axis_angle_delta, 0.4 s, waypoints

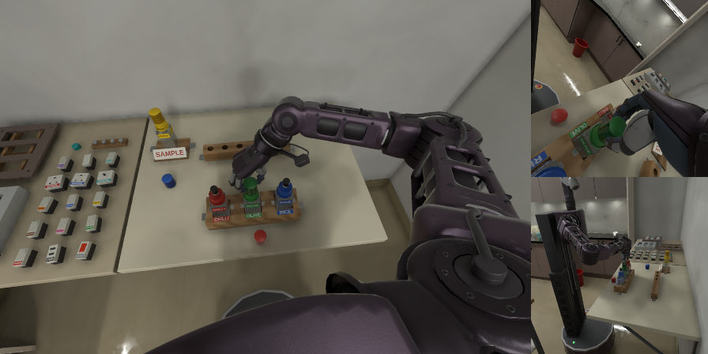R 402 -80 169, 1 1 -100, -10 100 1, 28, tips 12 18 104, 20 58 105, 5 58 105, -9 36 47, -18 35 43. Base. Head -19 58. Camera 116 -25 657, 51 -17 -84, -32 -95 0

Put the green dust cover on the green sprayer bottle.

position: 0.0 -0.1 -0.5; rotation: -0.44 0.88 0.18 0.8; gripper: 4.0; thumb: 0.0 -0.7 0.0; index: 0.0 0.8 0.0; middle: 0.0 0.8 0.0; ring: 0.0 0.0 0.0; little: 0.0 0.0 0.0
head: 0.1 0.0
